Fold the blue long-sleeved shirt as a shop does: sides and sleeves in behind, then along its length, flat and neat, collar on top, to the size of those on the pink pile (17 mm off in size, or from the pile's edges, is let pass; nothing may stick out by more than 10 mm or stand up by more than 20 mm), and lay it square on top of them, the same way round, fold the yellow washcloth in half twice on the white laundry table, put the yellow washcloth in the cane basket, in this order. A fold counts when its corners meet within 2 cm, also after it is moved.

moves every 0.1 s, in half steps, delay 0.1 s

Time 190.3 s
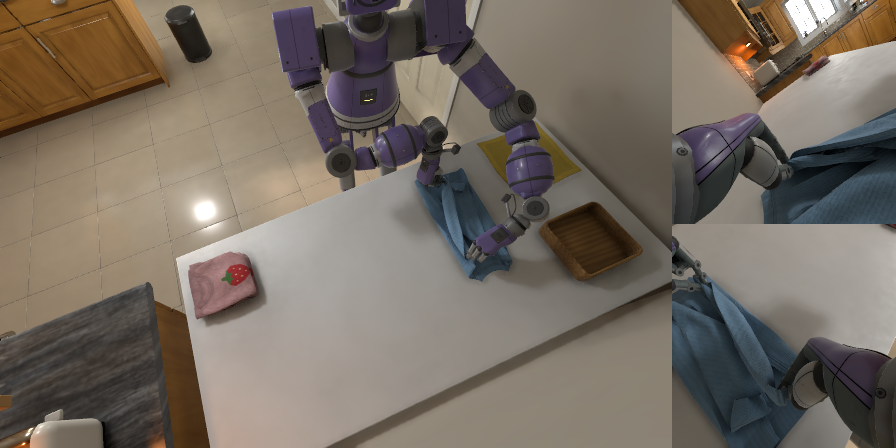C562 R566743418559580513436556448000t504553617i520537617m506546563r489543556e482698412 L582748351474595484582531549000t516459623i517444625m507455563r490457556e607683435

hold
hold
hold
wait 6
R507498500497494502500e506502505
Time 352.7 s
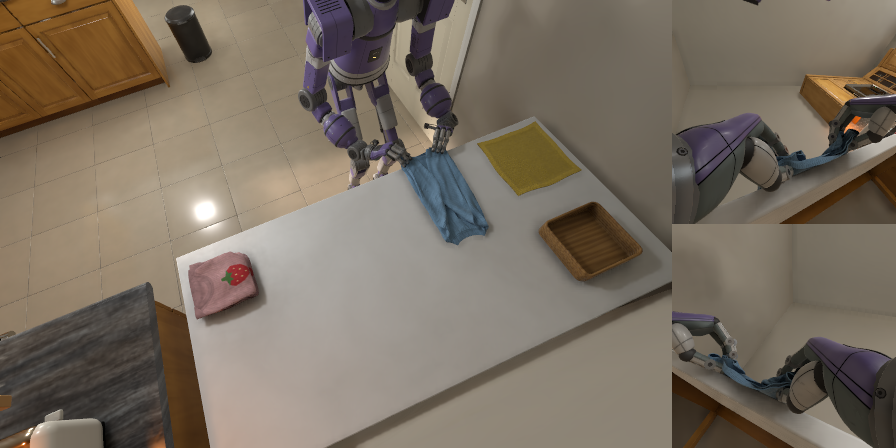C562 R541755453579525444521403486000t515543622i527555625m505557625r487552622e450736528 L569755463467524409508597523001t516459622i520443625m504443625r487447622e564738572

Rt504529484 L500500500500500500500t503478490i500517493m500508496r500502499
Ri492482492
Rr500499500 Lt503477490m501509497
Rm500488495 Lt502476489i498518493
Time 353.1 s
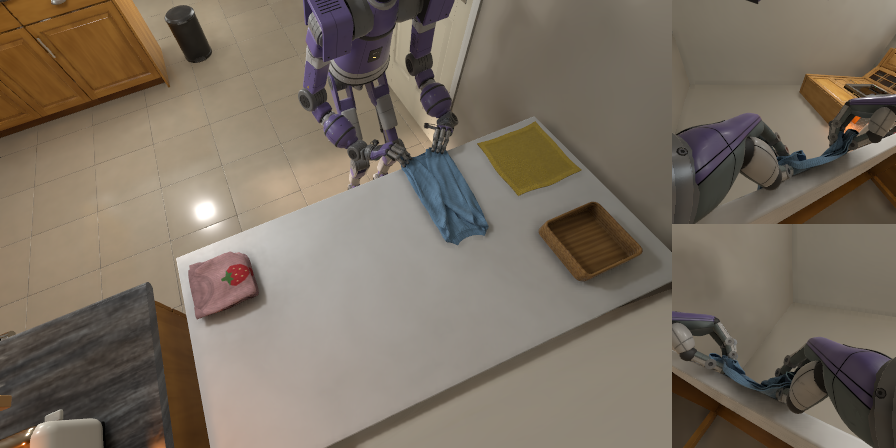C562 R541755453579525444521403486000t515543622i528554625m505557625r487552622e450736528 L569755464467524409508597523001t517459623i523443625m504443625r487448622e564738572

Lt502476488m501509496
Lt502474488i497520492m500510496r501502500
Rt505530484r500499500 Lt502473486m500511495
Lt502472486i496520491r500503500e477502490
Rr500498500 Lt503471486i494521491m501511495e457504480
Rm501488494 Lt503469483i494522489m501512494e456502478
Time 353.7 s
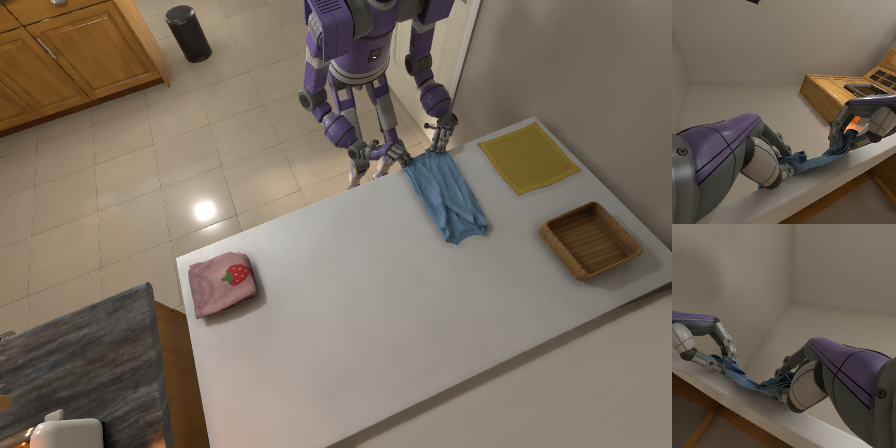C562 R541755453579525444521403486000t515543622i528554625m504557625r487551622e450736528 L569755464467524409508597522000t516459623i525444626m504444625r487449623e559739570

R500490500506500501500t505530483m501487494 L498492501506500501500t504468483i495523489
R500478503512500503500i491482491 L500478503512500503500m501513494r501502499
R498468504516500505500 L499470506516500505500
R496462505516500505500 L498464507518500507500i498524489
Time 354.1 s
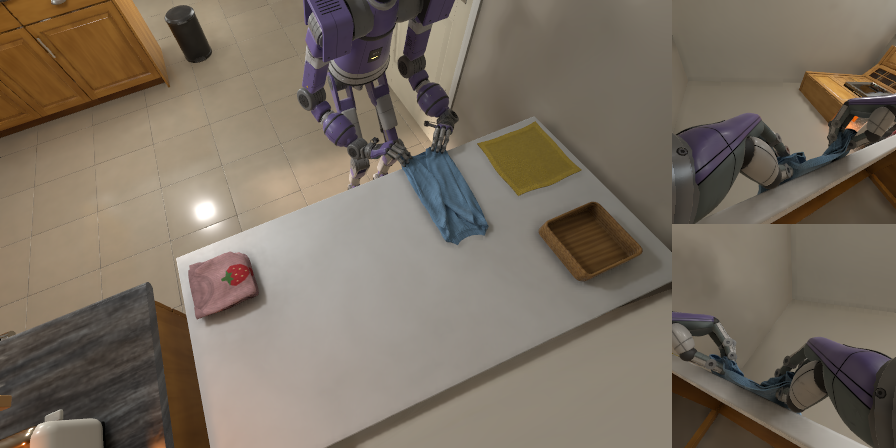C562 R541751453578531446523405479000t515543622i527554625m504557625r487550622e447735530 L569751464466530411507595530000t515459623i521443626m505445626r487450622e556738573

R496464505518500507500 L499462506518500507500
R498464504520500507500 L501462504520500507500r500501500
R500464503522500506500 L501464504522500506500t505467482e539490541
R500466503522500506500 L500466503522500506500e549488538
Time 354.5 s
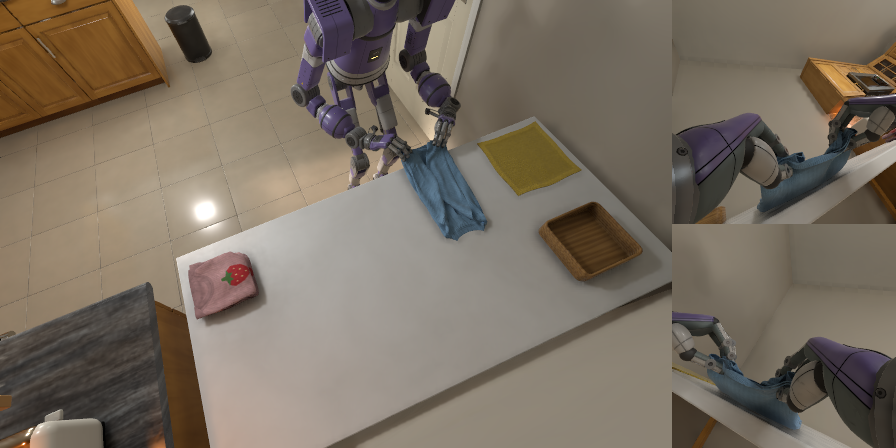C562 R540744454577541451527410466000t515543622i527554625m504557625r487550622e441732532 L569744465464541416502590543000t515459623i520444626m505445626r488451622e561736582

R500466503523500507500 L500468503523500507500e561486534
R498466501523500507500 L501468502524500509500i499525488e579480531
R498470501523500507500 L500472500524500509500e598474523
R498472501524500509500 L500472500524500509500e604468514
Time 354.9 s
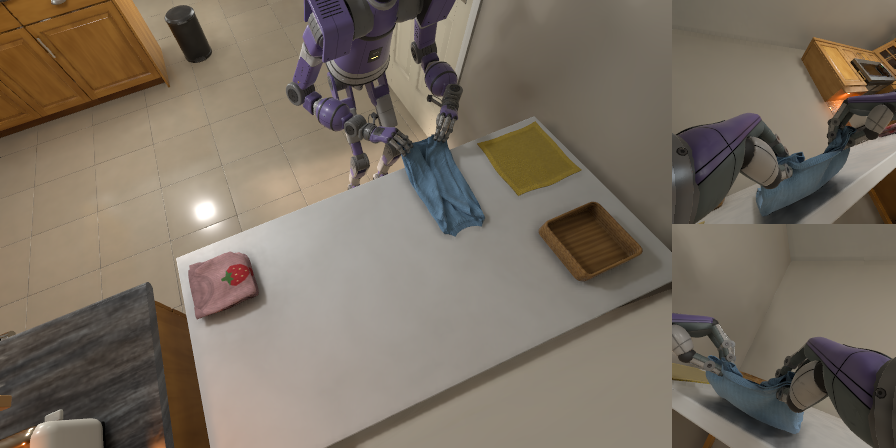C562 R540737455574553459531419451000t515543622i527554625m504557625r487550622e437730530 L568738466462553424498581558000t515459623i521444626m505445626r488451622e578732588

R498474501526500508500 L498470501524500509500e578474503
R498474501526500508500 L500470500524500509500e524496492
R500472500526500508500 L502472499527498509500e483516481
R500472500526500508500 L503474498527498509500e471522472
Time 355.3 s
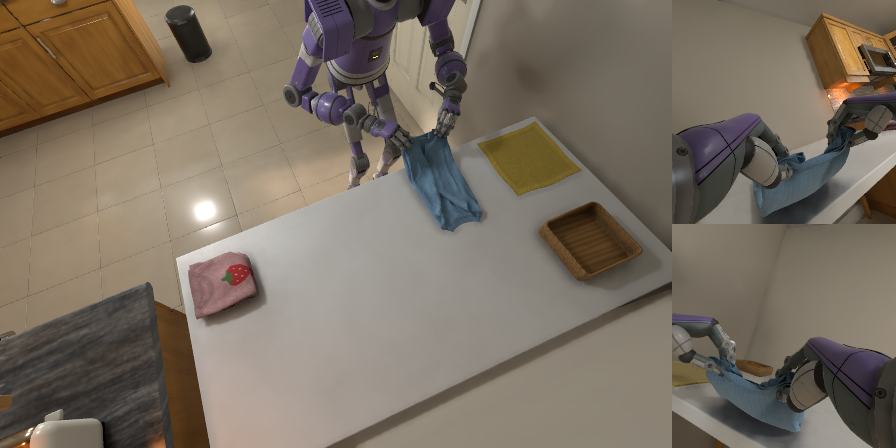C562 R540732456571565471536432436000t514543622i527554625m504556625r487550622e436730526 L568732466458564435494569572000t515459623i521444626m505445626r488451622e586730587

R500474497527500509500 L503476498527498509500
R500474497527500509500 L503476498527500509500
R502476496524500509500 L504476495527500509500
R502476493524500509500 L502476493526500508500
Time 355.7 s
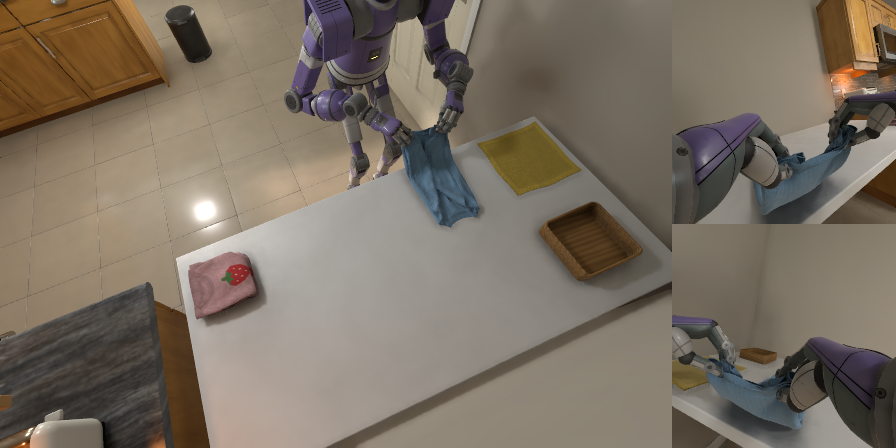C562 R540726456566573485540449424000t514543622i527554625m504556625r487550622e439732517 L568727466454573449489552585000t514459623i521444626m506445626r488451622e584734578

R501478492524500509500 L504476492526500508500
R503478490524500509500 L504478489526500508500
R503480490523500507500 L503480488522500506500
R502480489522500506500 L503480488520500507500
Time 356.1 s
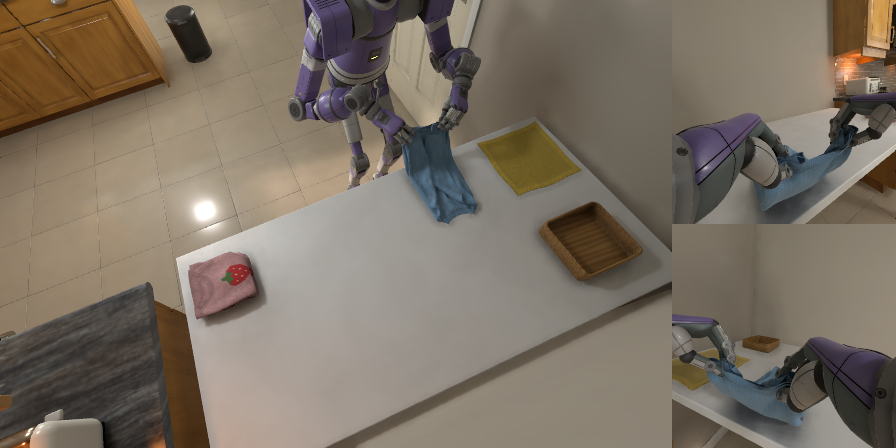C562 R540721455561579501543468415000t514543622i527554625m504557625r487550622e444733504 L569721464449579465486532594000t514459623i521444626m506445626r488451622e590734566

R503482488520500507500 L504482489520500507500
R504484489518500507500 L504484489519500505500
R504486489518500507500 L503486488519500505500
R502486489516500505500 L503486488516500505500
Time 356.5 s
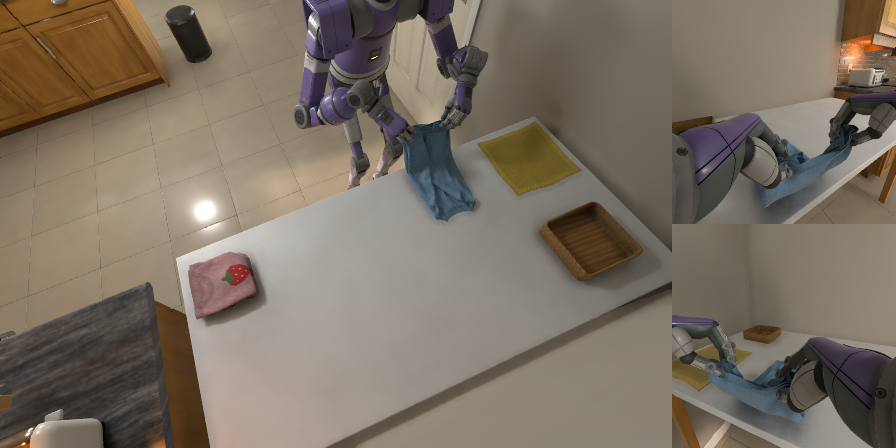C562 R541718453557581511544481412000t514543622i527553625m504557625r487550622e450731494 L569718463446580475484519597000t514459623i521444626m506445626r488451622e596732555

R501490492512500503500 L504490492511502504500
R500496497
hold
hold
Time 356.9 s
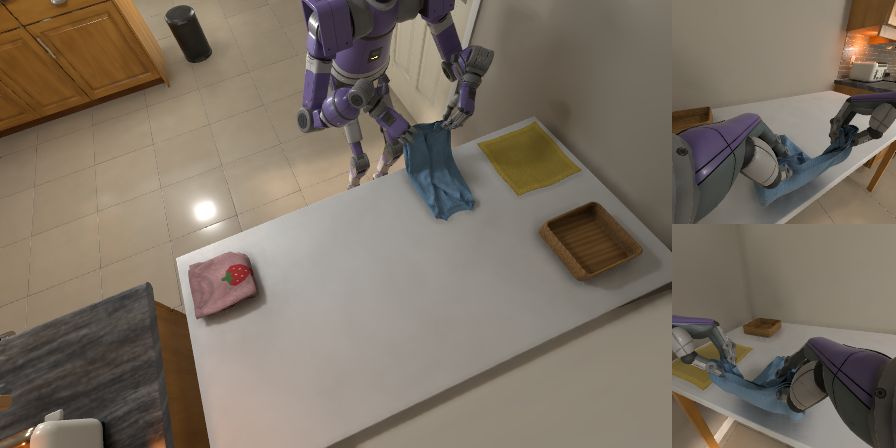C562 R541717452556581517544489411000t514543622i527553625m504557625r487550622e452731490 L570717461443580481485512598000t514459623i521444626m506445626r488451622e598731551

hold
hold
hold
R503500490503498500500 L503498490503500500500
R507500480507498502500 L507498480506498501500
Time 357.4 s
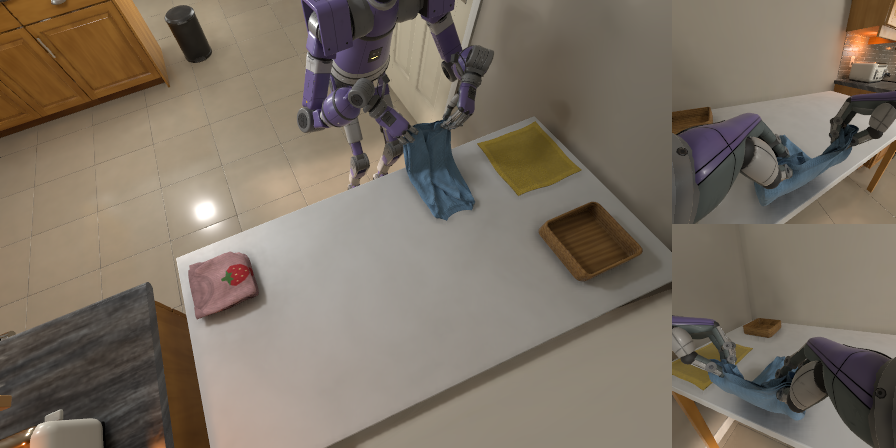C562 R541717451556581518544489411000t514543622i527553625m504557625r487550622e452730489 L570717461443580482485511598000t514459623i521444626m506445626r488451622e598730550

R509500473507500502500 L511500472507498502500
R511500472507500502500 L511502472510500503500
R511498472507498502500 L511500472510500503500
R510498470508498504500 L513498470507500502500
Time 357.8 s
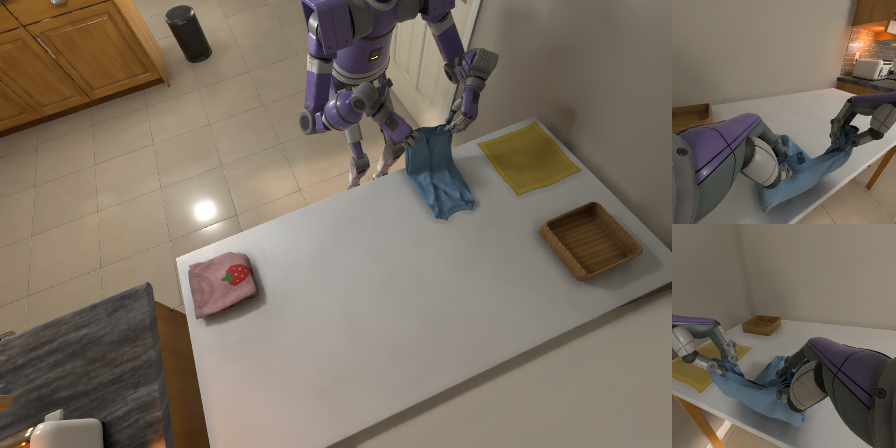C562 R543717446554581522545494411000t514543622i527553625m504557625r487550622e456729483 L572717455442580486484506599000t514459623i521445626m506445626r488451622e600728542

R510500467508500504500 L513498468507500502500
R512500466510500503500 L515500466510498503500
R512500466510500503500 L515500466510498503500e500486460
R512500466510500503500 L513500465510498503500
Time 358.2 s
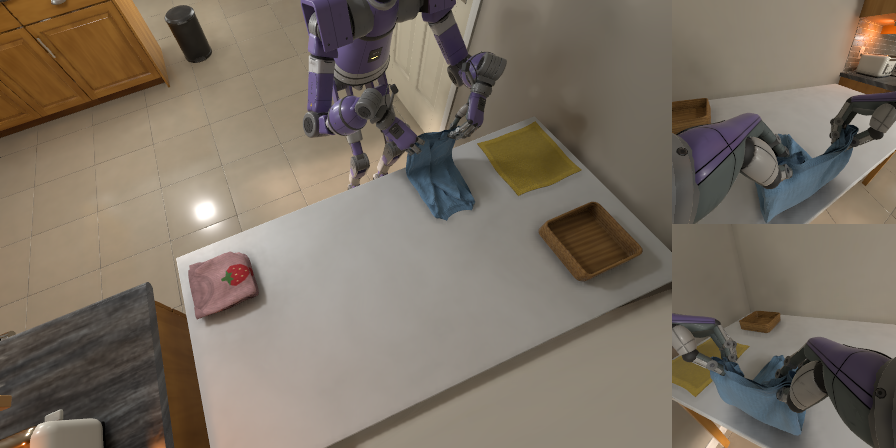C562 R546717438552581529546503411000t514543622i527553625m504556625r487550622e461726477 L575717448440579491483498599000t514459623i521445626m506445626r488451622e601725534

R512500466510498503500 L513500465510498503500
R512500463510498503500 L513500465510500503500
R512502463507500502500 L513502465510500503500
R511504464505500504500 L513504465507500502500
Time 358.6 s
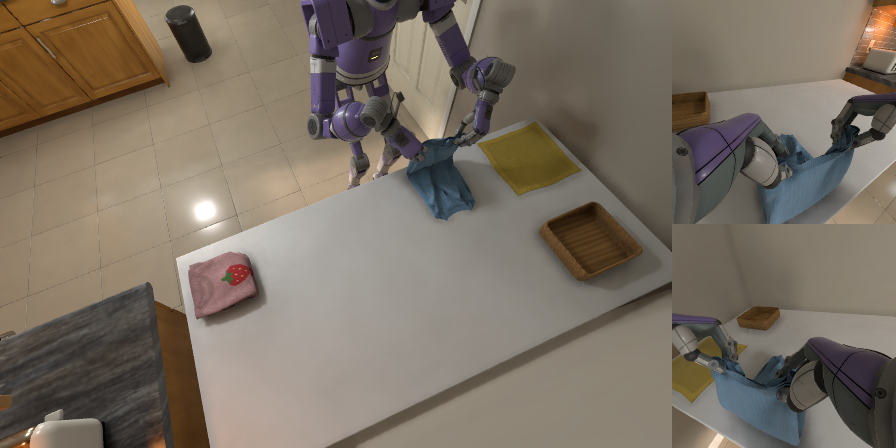C562 R549717430550579535546510412000t514543622i527553625m504556625r487550622e465722471 L578717440438578497483490598000t514460623i521445626m506445626r488451622e601721526

R512510466504500502500 L513510465504500502500
R511514464504500502500 L512516463503500500500
R511520464504502502500 L512520463504498499500
R511522464504502502500 L512522463506498501500
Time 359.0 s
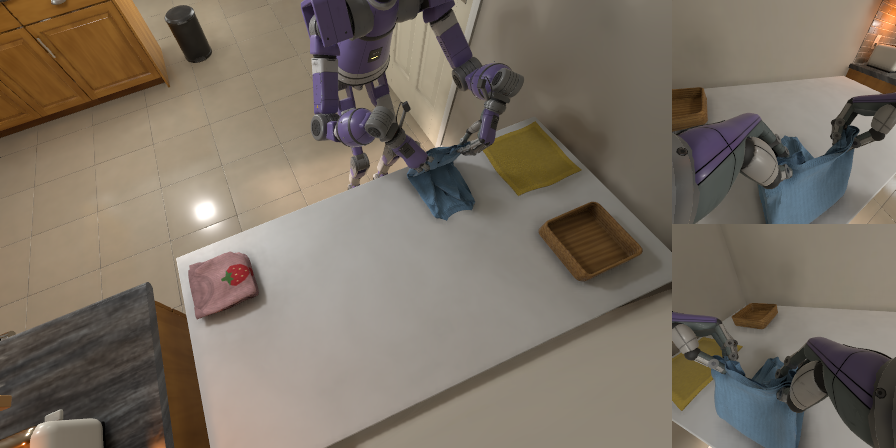C562 R551719424548579538547513412000t514543622i527553625m504556625r487550622e469720468 L580719433437578499483487598000t514460623i521445626m506445626r488451622e601717520

R512526466506500501500 L513524465504500502500
R512526466 L512526466504500502500m499513494
R510528467504500502500 L510528467506500501500r500501500
R509528468504500502500 L510528467
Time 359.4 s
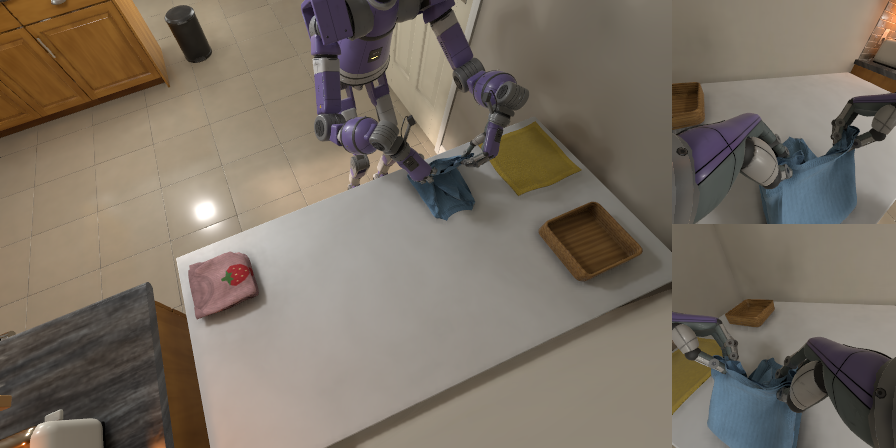C562 R554725416548578540546517413000t514543622i527553625m504557625r487550622e473718466 L583725425436577502483483597000t514459623i521445626m504445626r488451622e600714514

R510526470504500502500 L511526469503500500500
R509524473 L511524472t506466482
R509524473 L509524473503498500500r500501499
R508524474500502500500 L508526474e499482483
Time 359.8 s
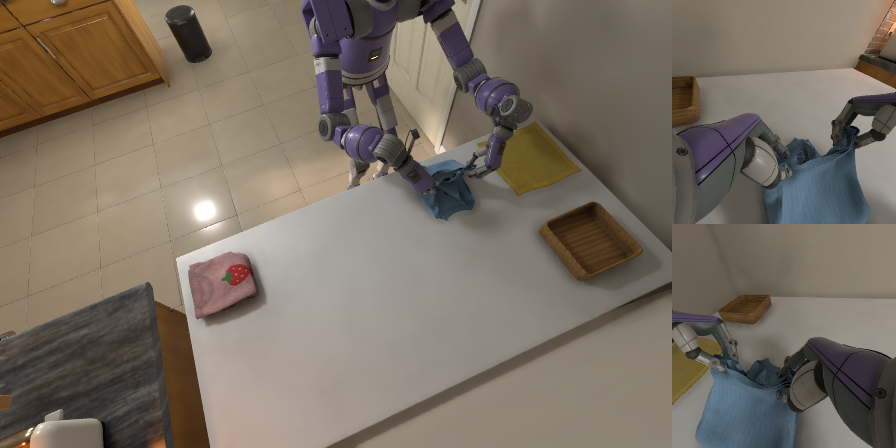C562 R556731410547578543546520414000t514543622i527553625m504557625r487550622e476716464 L585731419435576504484480597000t513459623i521445626m503446626r488452622e598710509

R507522477 L508524474e506480485
R506524478 L510524477e503480485
R505526481501500502500 L510524480500500500500
R507524480 L507522480
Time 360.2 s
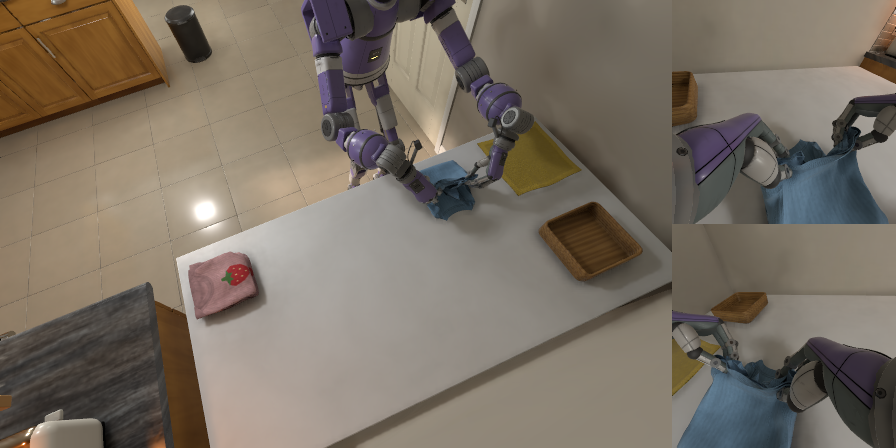C562 R557736405547577543546520413000t514543622i527553625m504557625r487550622e479714462 L587736413435576505483480596000t513459623i521445626m503446626r487452621e599706506

R505522481 L505524481
R505522484 L505522481
R503520485 L506520485502500499500
R503518488502500499500 L505516486
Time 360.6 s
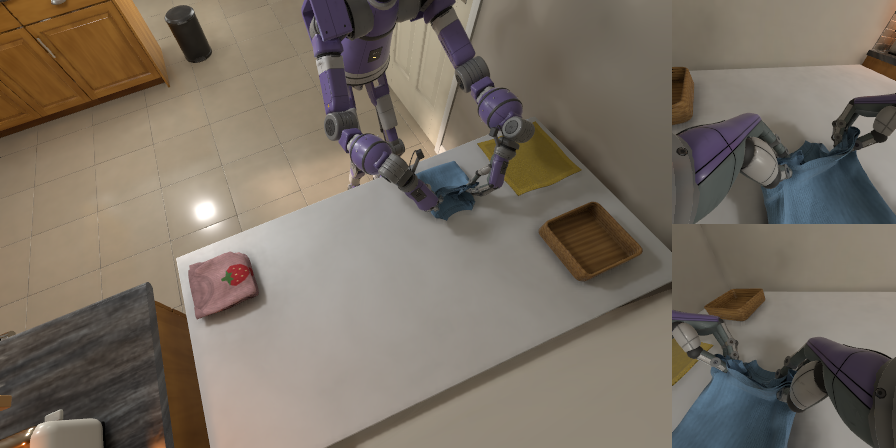C562 R559741401546577543546521414000t514543622i527553625m504557625r487550622e482712461 L589741409435576505483479596000t513459623i521445626m503446626r487452621e596702501

R502510493 L501510492
hold
L501500502
R500500500
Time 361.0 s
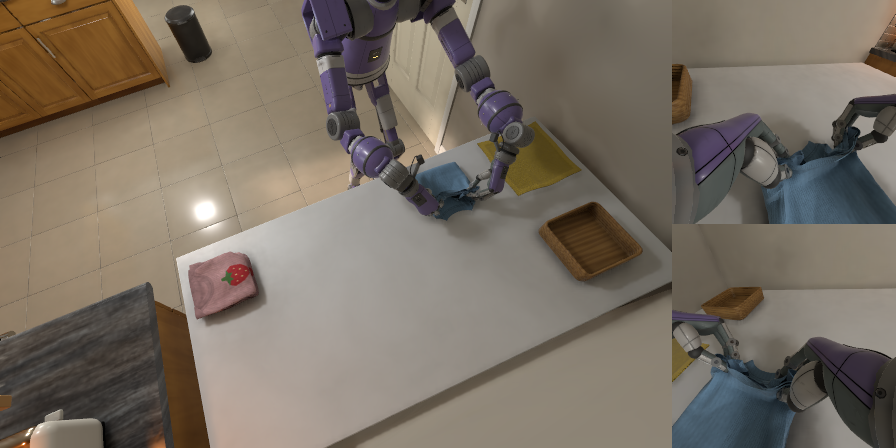C562 R559743400547577544546521414000t514543622i527553625m504557625r487550622e483711461 L589743408435576505483479596000t513459623i521445626m503446626r487452621e596700500

hold
hold
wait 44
R500496497498500501500 L502496499498500501500
R500492497 L500492497497500500500
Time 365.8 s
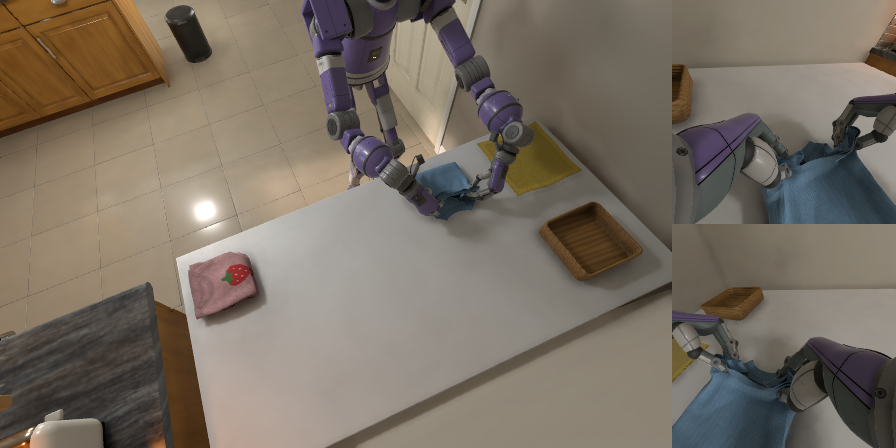C562 R559743399547577543546521414000t514543622i527553625m504557625r487550622e483711461 L589743408435576505483479596000t513459623i521445626m503446626r487452621e596700500

R500490497497502500500 L502492496497500500500
R501490494496502498500 L502494496497500500500
R501492494496500498500 L504494495496500498500
R501496494496500498500 L504496495496500498500
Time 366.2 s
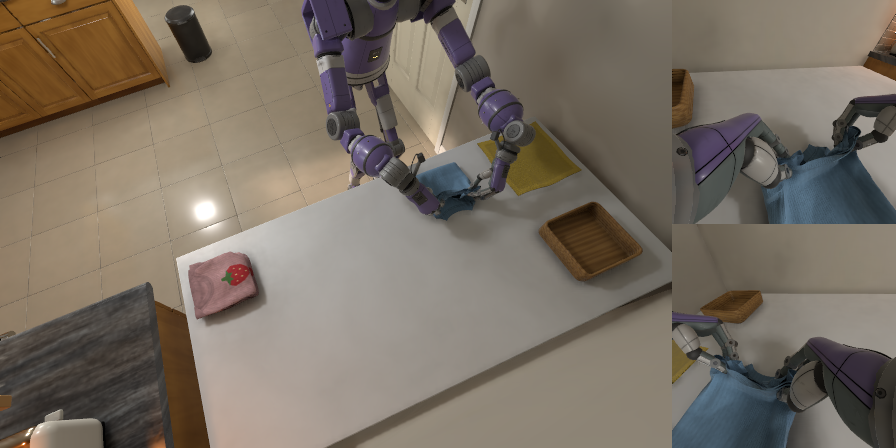C562 R560741398548578541545518413000t514543622i527553625m504557625r487550622e483711461 L589741407436577503483482597000t513459623i521445626m503446626r487452621e596700500

R502498493494500499500 L504498495494500499500
R502502493 L502500493
R503506490496500498500 L503506490497500500500
R503510490496500498500 L503510490496500498500
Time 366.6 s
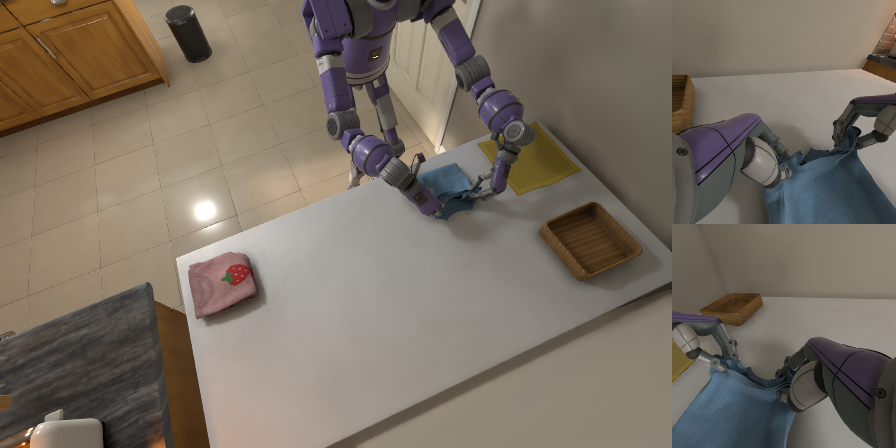C562 R560741397548579538545515412000t514543622i527553625m504557625r487550622e483711460 L590742405436577501483485597000t513459623i521445626m503446626r487452621e596699499

R501512492497500500500 L501512492496500498500
R502512493497500500500 L502512493
R501512494497500500500 L502510493497500500500
R501512494 L502512496
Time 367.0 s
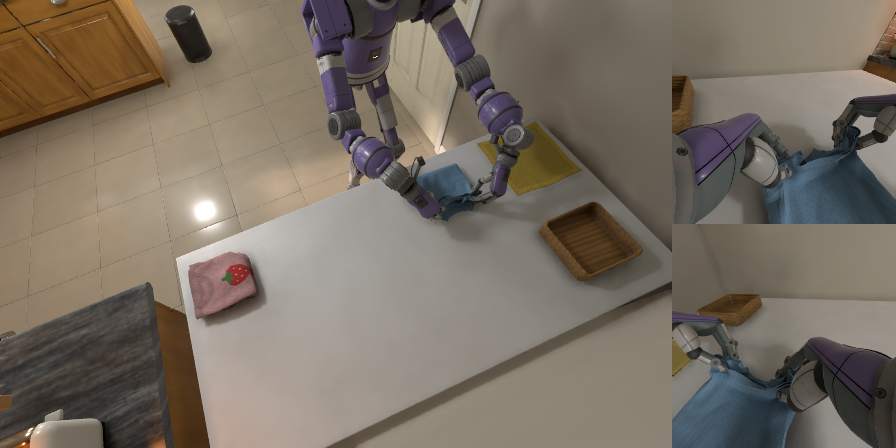C562 R561744395549579536546512412000t514543622i527553625m504557625r487550622e484711461 L591744403437578499483488598000t513459623i521445626m503446626r487452621e595698498

R502512496499500498500 L503512498499500498500
R500510497 L502510496
R499510498497500500500 L500510497499500498500
R500508497 L499508498
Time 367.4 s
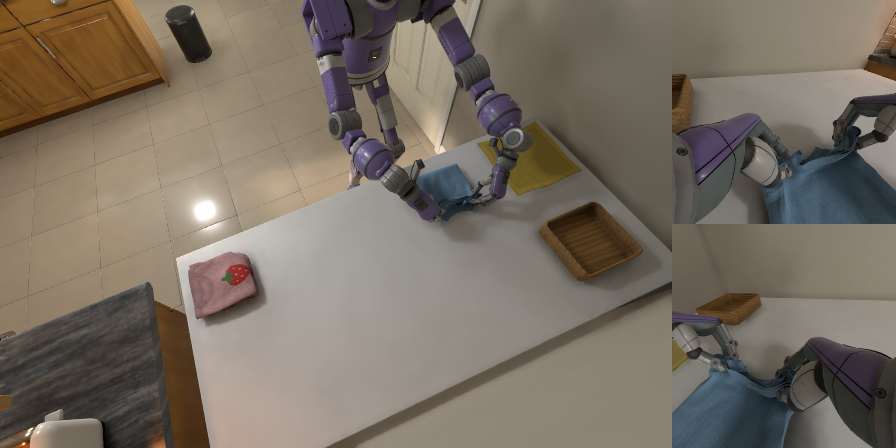C562 R561747394549580535546511412000t514543622i527553625m504557625r487550622e485711461 L591746403438578498483489598000t513459623i521445626m503446626r487452621e594697496

L500506500
R500500500
hold
hold
hold
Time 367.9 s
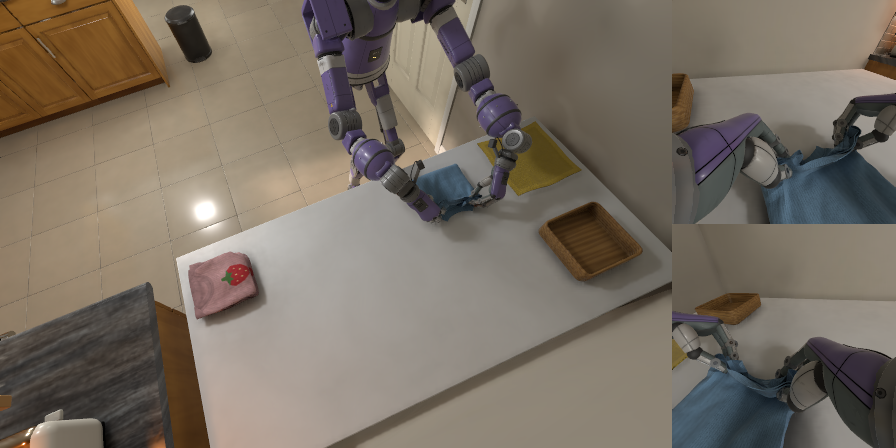C562 R561747394549580535546511412000t514543622i527553625m504557625r487550622e485711461 L591747403438578498483489598000t513459623i521445626m503446626r487452621e594697496

hold
hold
hold
R500500500
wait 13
R501500494 L502502499497500500500
R501500492497500500500t505525488i493485493m501490495r500501500 L503502498494500499500t505472486i499520491m502510495r500499500
R502498493495500496500t503508497i494494497m501497498r500506500 L505502496492500499500t503488495i499508496m502502497r500493501
R502500496492500496500t502495502i496501500m501501500r500508500 L502500496492500499500t502501500i501501499m501499499r500492500
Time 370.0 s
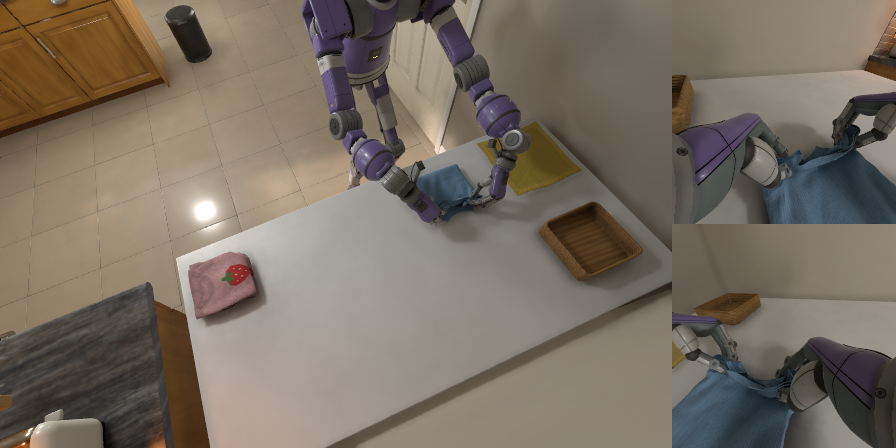C562 R561747393550580534546509412000t513543622i523555625m504557625r487551622e485711461 L591748402438578495483493598000t512459623i518444626m503445626r487451622e594698497

R502498496489500496500t502488502i498507500m500505500r501508499 L502498496490500497500t503509501i503494499m501493499r501492499
R502498496488500497500t503491502i498503500m500501500r500505500 L502498496489500496500t502506502i502498500m500497500r500494500
R502500496486500495500t502488501i498509500m500507500r500508500 L501498494486500495500t501511501i501493500m500492500r500491500
R504498495486500495500t500497500i500502500m500502500r500504500 L501498494486500495500t500505500i501497500m500497500r500494501
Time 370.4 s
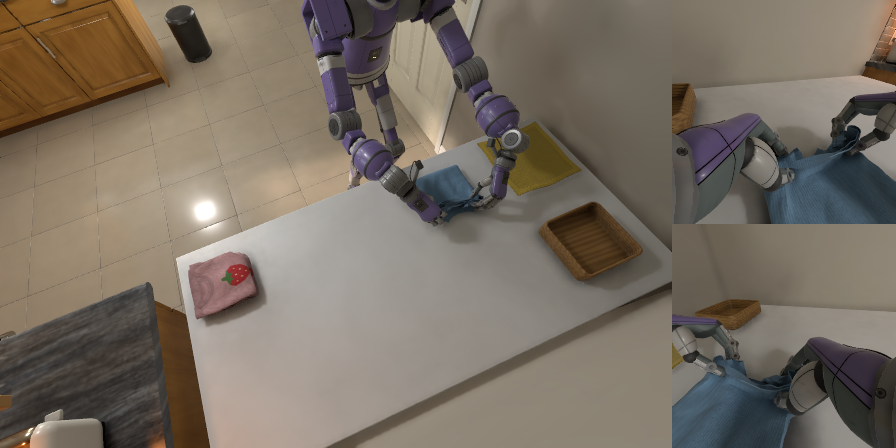C562 R562747392552581526546499411014t516532625i520561625m504561626r487560622e484713463 L592747401440579488483502598013t516467625i521439626m504439625r488441621e594702500

R504496492486500495500t500494500i501506500m500507500r500508500 L502498493486500495500t500507500i500493500m500493500r500491500
R504498492484500495500t499500500i501501500m500502500r500502500 L503498490484500495500t499501500i500499500m500499500r500497500
R504498489482500493500t500494500i500506500m500506500r500507500 L502498489481500495500t500505500i499494500m500494500r500493500
R505496486482500493500t500498500i500502500m500501500r500501500 L502496486481500495500t500501500i500498500m500498500r500498500
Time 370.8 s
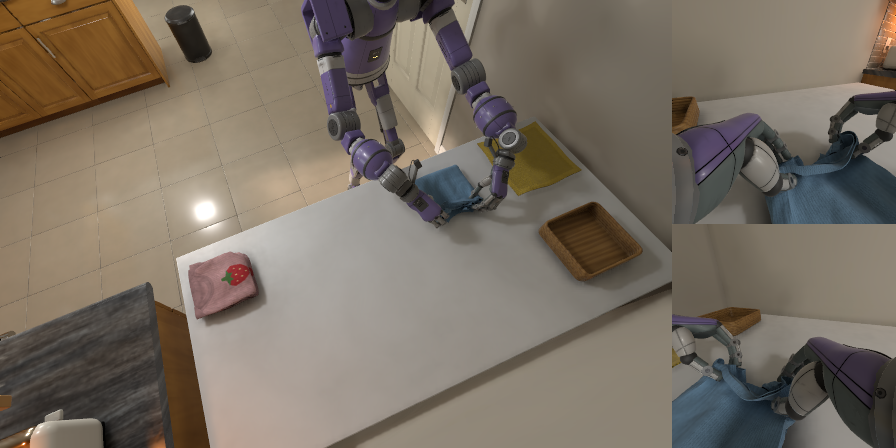C562 R563746390555582518546488412023t515528625i521565625m504566626r487566622e483715464 L592747399443580480483512598023t515472625i521435625m504434625r488434621e593705502

R508496487484500495500t500493500i500507500m500506500r500506500 L503496485484500495500t500506500i500493500m500493500r500493500
R506498485484500495500t500499500i500501500m500501500r500501500 L504494482484500495500t500501500i500498500m500499500r500499500
R508496484482500493500t500494500i500506500m500507500r500507500 L504494482482500493500t500507500i500494500m500494500r500494500
R508496484482500493500t500499500i500501500m500502500r500502500 L504496482482500493500t500502500i500499500m500499500r500499500
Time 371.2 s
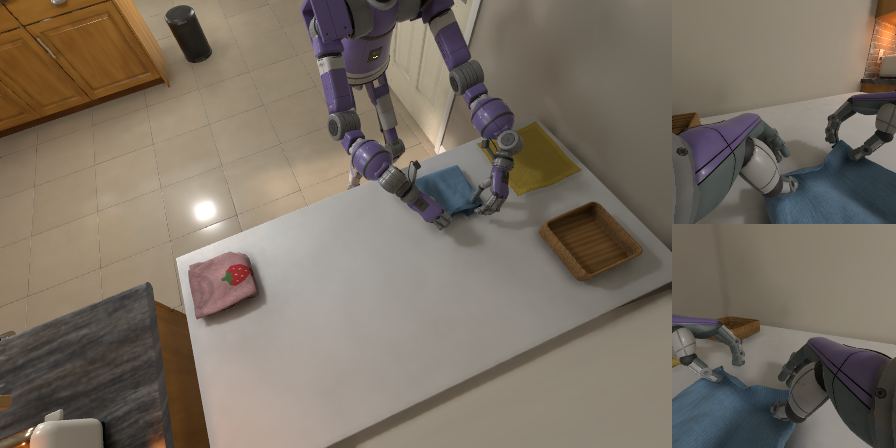C562 R564745386559580506545473415033t515523625i521571625m504571626r487571622e484716465 L593745394447579468484528595033t515477625i521429625m504429625r488429622e592705501

R506492485485500494500t500493500i500506500m500507500r500506500 L505494484484500495500t500506500i500494500m500494500r500494500
R503490485486502495500t500498500i500501500m500501500r500501500 L505492486488500497500t500501500i500499500m500499500r500499500
R503484488489502496500t500495500i500505500m500505500r500505500 L502484489489500496500t499506500i500495500m500495500r500495500
R501478494490500497500t500497500 L502474493490500497500
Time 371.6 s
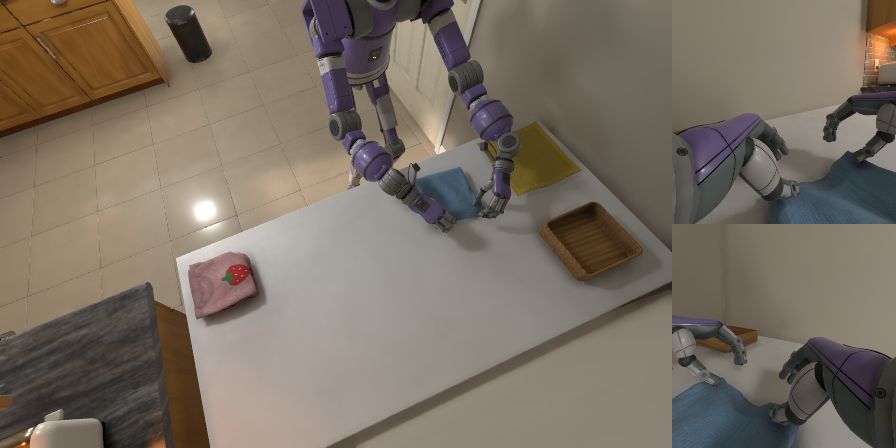C562 R566743382562578498543463418042t515519625i521575626m504575626r487576622e485716465 L594744391450577461485537592042t515482625i521425625m504425625r488425622e591704499

R490464497490500497500e478502497 L511466504490500497500t499505499
R480456503490500497500e464506499 L517458515490500497500t500501500
R471450512490500497500 L516452528490500497500t500499500
R467448523489500496500 L515448536489500496500
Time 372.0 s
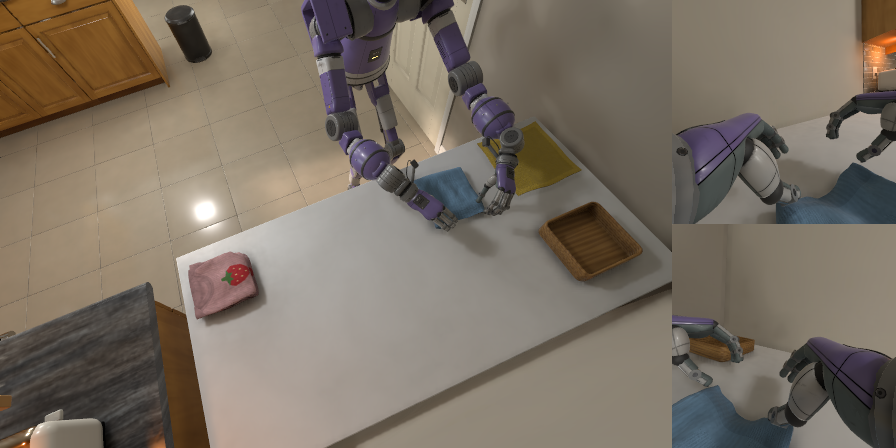C562 R563735382564577492543457421047t515516625i521578626m504579626r487579622e478717466 L597735393452575455486544589049t515486624i521422625m504422625r488421622e593709505

R466452531489498496500 L510452546489500496500e528538557
R468460534492498496500 L504458548490500497500
R481476522496500498500 L500476530
R495494506 L499494508
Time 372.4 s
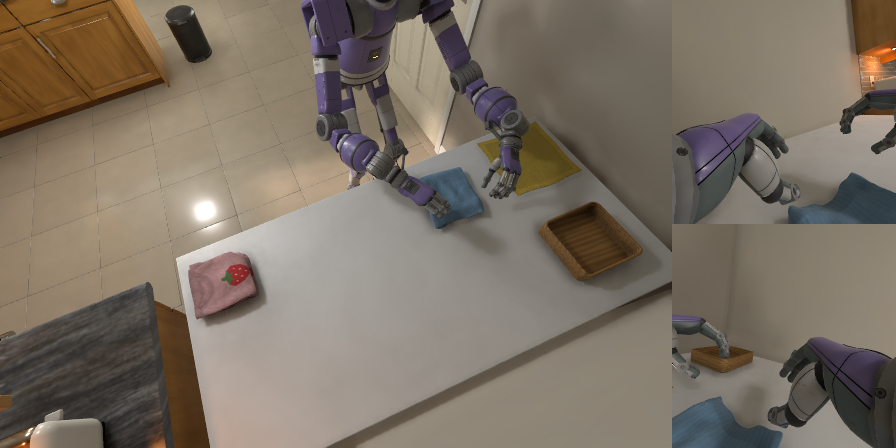C562 R556725389566574487542450424048t515516625i521578626m504579626r487579622e471721470 L599726402454573450487551585048t515485625i521422625m504422625r488421622e597716516

hold
hold
hold
hold
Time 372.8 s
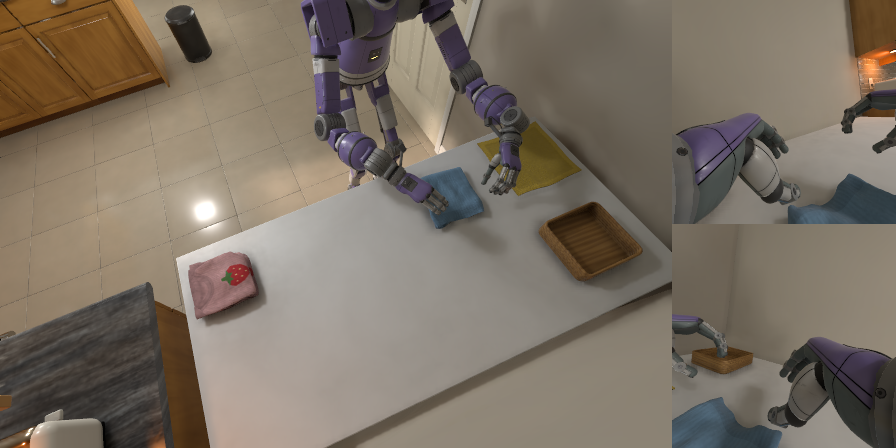C562 R556725389566574487541450424048t515516625i521578626m504579626r487579622e470721470 L598726402454573450487551585048t515485625i521422625m504422625r488421622e597716516

R500500500497494500500t500499500i500501500r500501500 L504496502498504497500
R500500500496488501500t500498500i500502500m500501500r500502500 L506494505495508494500
R500500500494486502500 L508494507494510492500
R498500501492486503500t500498500i500502500m500502500 L507494510494510492500
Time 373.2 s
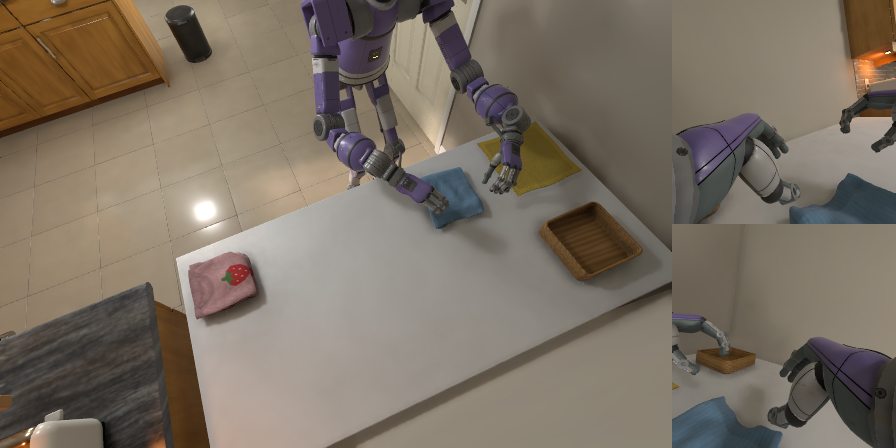C562 R556725389566574489546448428049t515515625i521579626m504579626r487580622e469720468 L599725403454573450492553585048t515485625i521422625m504422625r488421622e599715516

R500500503492484503500t500498500r500501500 L508494511496512491500
R498502504492482503500t500498500i500502500m500502500r500502500 L508494514494512489500
R499500506492482503500t500498500i500502500m500502500 L506494518494512489500
R499502508492482503500t500498500i500502500r500502500 L506496521494514489500
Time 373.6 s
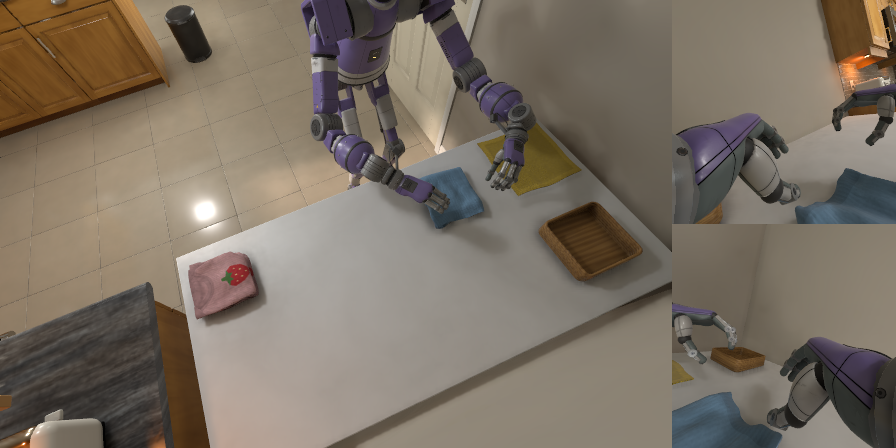C562 R555725390565575493556446437053t515513625i521581626m504581626r487582622e468717465 L601723405455575451504557582048t515485625i521422625m504422625r488421622e601715517

R500502510492480503500t500498500i500502500m500502500r500502500 L508496524494514489500
R500502510492478503500t500498500i500502500m500502500r500502500 L508496527492514489500
R500502513492478503500t500497500i500502500m500503500r500503500 L505496529492516489500
R499504516491478504500i500502500 L507496532493516488500
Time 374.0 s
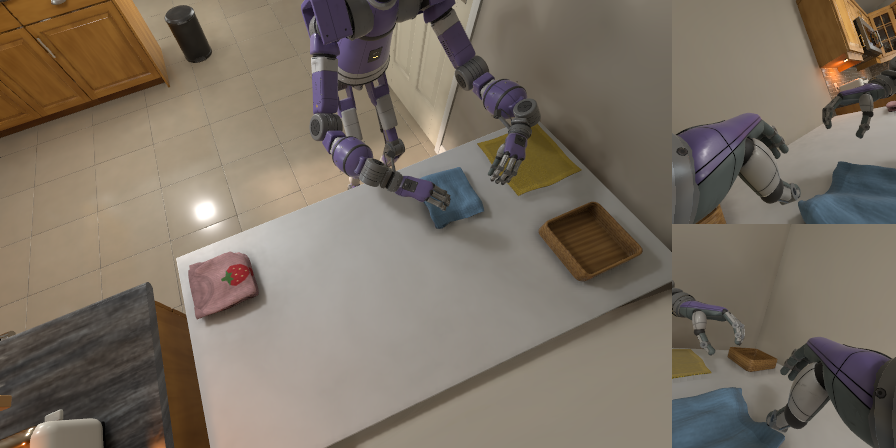C562 R555726392564577498566444450058t515511625i521583626m504583626r487584622e468715463 L602723411457576451518560578048t515485625i521422625m504422625r488421622e603715519

R499502516491480504500t500497500i500503500m500503500r500502500 L505498534493516488500
R499502518491480504500r500502500 L507498535493516488500
R499506518491478504500t501497500i500503500m500502500r500502500 L507498535493516488500
R500504520491478502500t501497500i500503500m500503500r500503500 L506498538493514488500
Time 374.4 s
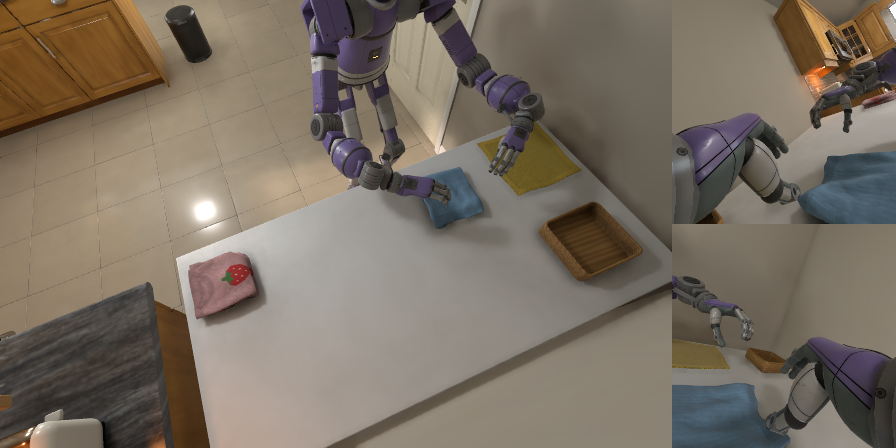C562 R555727396561579502575443466064t514508625i521586626m504586626r487587622e469714462 L604722419459577452533562572048t515485625i521422625m504422625r488421622e606715524

R501504522491478502500 L506500541494510492500
R501504524491478504500t500497500i500502500m500503500r500503500 L504502542495506494500
R501504524491478504500i500502500 L506502544495502496500
R501504524492480503500t500497500i500503500m500503500r500503500 L504502548494500499500
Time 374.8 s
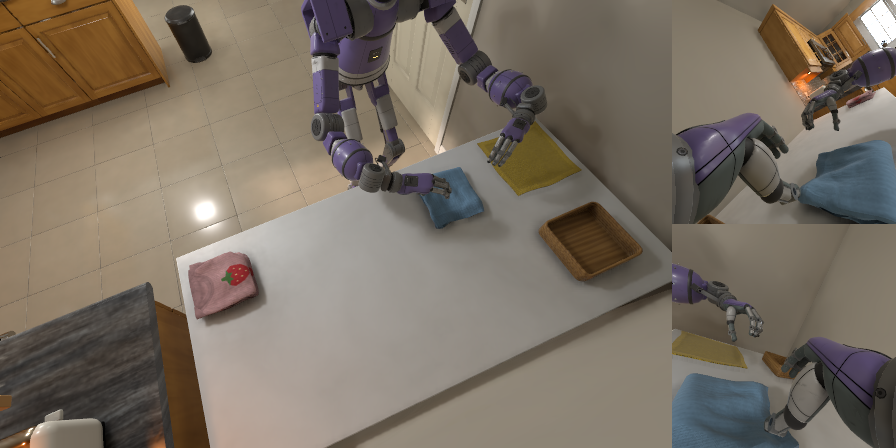C562 R555728402558581507581443485071t515504625i521590626m504590626r487590622e470713461 L605722429461578451541563566048t515485625i521422625m504422625r488421622e608718532

R503504528492484506500t500496500i500503500m500503500r500503500 L503504550494498499500
R507504532492486506500i500503500m500503500r500503500 L501506554496498498500
R512506542491490504500t500495500i500505500m500505500r500505500 L501506554497498500500
R516506548491492504500i500503500 L500506553496498501500
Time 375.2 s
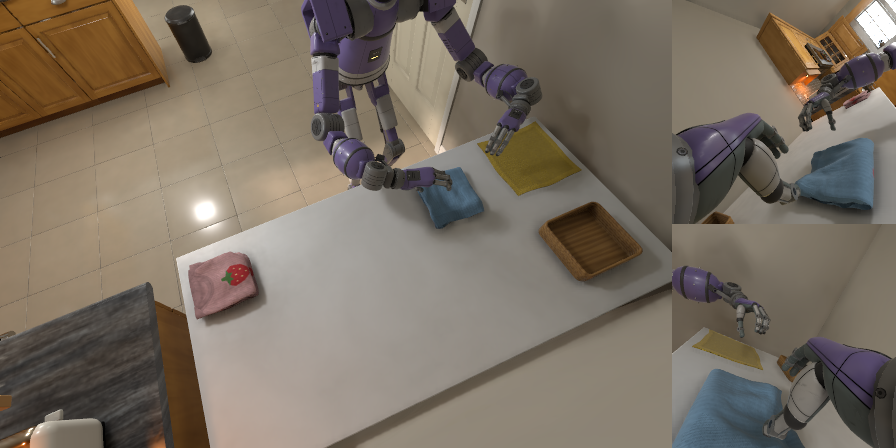C562 R557729409554584508584446498079t515500625i521594626m504594626r487594622e469714462 L606723441463576447541565564048t515485625i521422625m504422625r488421622e608723544

R520506550492492506500t500495500i500505500m500505500r500505500 L500506553496498501500
R522506551492492506500 L500506550497498500500
R520506550492494503500t500496500i500505500m500505500r500505500 L500506546497498500500
R517506542494496502500 L499506541497498500500
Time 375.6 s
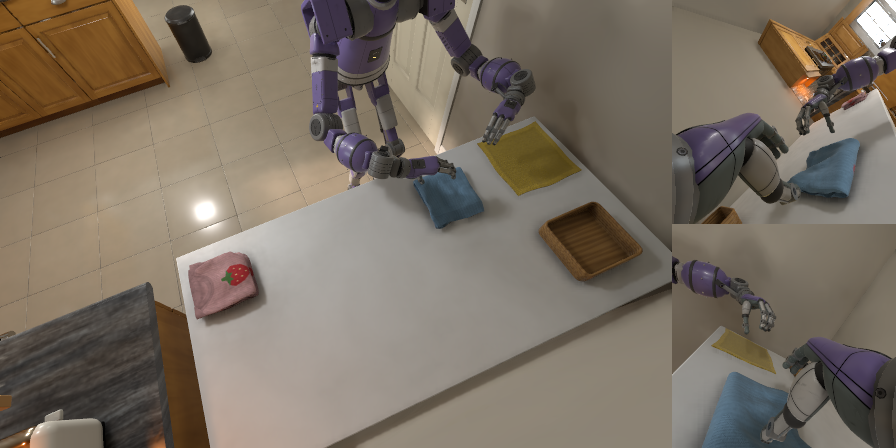C562 R561730420551586505586449506090t515494625i521600626m504599626r487599622e467717466 L606724451464575444540567563048t515485625i521422625m504422625r488421622e606726555

R509504526497496502500 L499502526
L500500507
R500500500
hold
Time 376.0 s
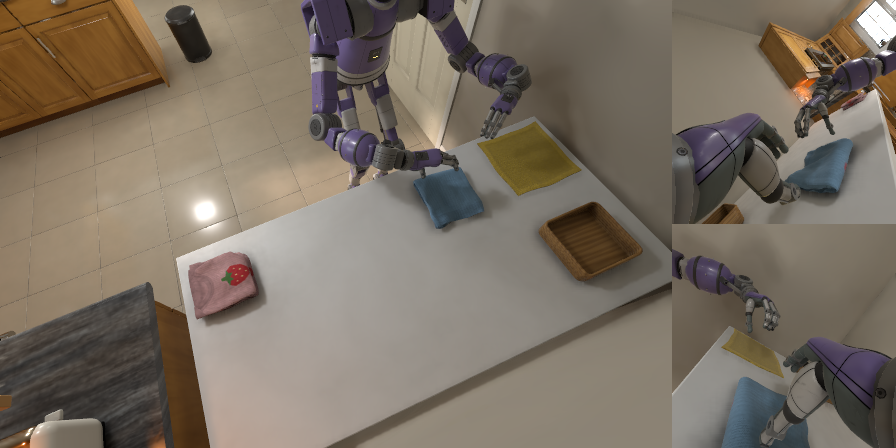C562 R562731424550587505586450508094t515493625i521601626m504601626r487602622e467718466 L606724454464574443539567563048t515485625i521422625m504422625r488421622e605726558

hold
hold
Rt505502501i500502499
Rt534523500i501511495m500509499r500503499
Rt556552487i503529484m501520497r499514496
